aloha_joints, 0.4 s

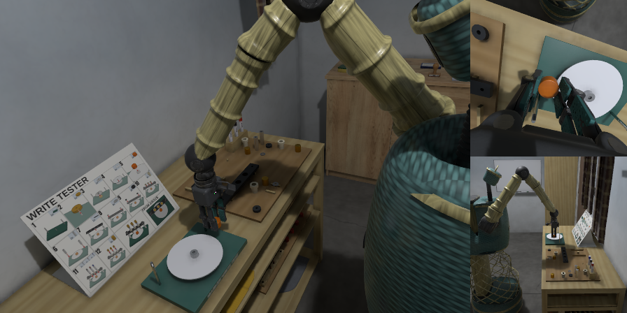R joints 148 -14 20 111 0 -34 23, 640 31 101, 0 -1 -100, -2 100 -1, 33. Torso joints 539. Base. Camera 105 595 794, 51 -68 -53, -84 -52 -13
[2.577, -0.242, 0.345, 1.946, 0.008, -0.589, 0.393, 0.30, 0.539, 0.000, 0.000, 0.000]

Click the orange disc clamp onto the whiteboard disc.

[2.510, -0.241, 0.478, 1.841, -0.166, -0.643, 0.637, 0.21, 0.540, 0.000, 0.000, 0.000]
